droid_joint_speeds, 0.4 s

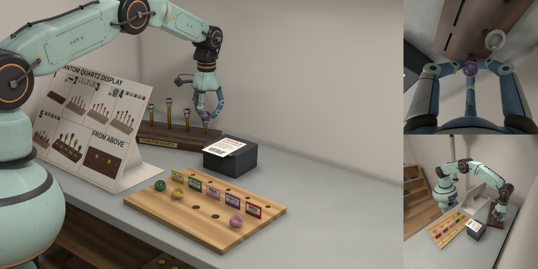R joints 1 63 45 0 64 -21, 671 -14 93, 0 0 -100, 94 34 0, 26, tips 0 -21 145, 18 10 145, -18 10 145. Torso joints 282. Base. Camera -584 -999 683, 72 58 -38, 63 -78 1

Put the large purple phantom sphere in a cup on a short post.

[0.00, 0.02, -0.01, 0.00, -0.01, 0.00, 0.91, 0.000, -0.050, 0.025, 0.058, 0.035, 0.037, -0.058, 0.035, 0.037, 0.000, 0.000, 0.000, 0.000]
